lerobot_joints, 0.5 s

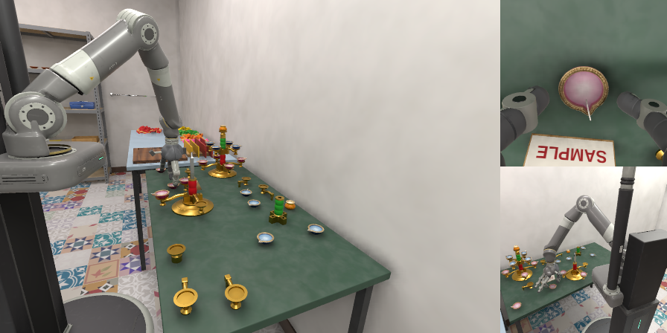R joints -30 42 27 113 -42 37 -39, 357 398 51, -1 2 -100, -31 95 2, 67, tips 0 -46 176, 30 124 157, 0 44 178, -30 123 159. Torso joints 733. Base. Camera 493 -761 455, 20 94 -28, 98 -19 5
{"j1.pos": -30.2, "j2.pos": 42.4, "j3.pos": 26.8, "j4.pos": 112.9, "j5.pos": -42.1, "j6.pos": 36.7, "j7.pos": -38.6, "grip.pos": 44, "thumb_x.pos": 0.0, "thumb_y.pos": -46.4, "thumb_z.pos": 175.7, "index_x.pos": 30.3, "index_y.pos": 124.5, "index_z.pos": 156.8, "middle_x.pos": 0.0, "middle_y.pos": 44.2, "middle_z.pos": 178.0, "ring_x.pos": -30.3, "ring_y.pos": 122.7, "ring_z.pos": 158.8, "t1.pos": 733.4, "forward.pos": 0.0, "left.pos": 0.0, "turn_left.pos": 0.0}

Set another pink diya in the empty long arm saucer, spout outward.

{"j1.pos": -31.8, "j2.pos": 44.8, "j3.pos": 25.0, "j4.pos": 112.5, "j5.pos": -43.1, "j6.pos": 34.0, "j7.pos": -36.4, "grip.pos": 45, "thumb_x.pos": 0.0, "thumb_y.pos": -46.3, "thumb_z.pos": 175.8, "index_x.pos": 30.3, "index_y.pos": 124.3, "index_z.pos": 157.0, "middle_x.pos": 0.0, "middle_y.pos": 44.8, "middle_z.pos": 178.0, "ring_x.pos": -30.3, "ring_y.pos": 125.5, "ring_z.pos": 156.1, "t1.pos": 733.5, "forward.pos": 0.0, "left.pos": 0.0, "turn_left.pos": 0.0}
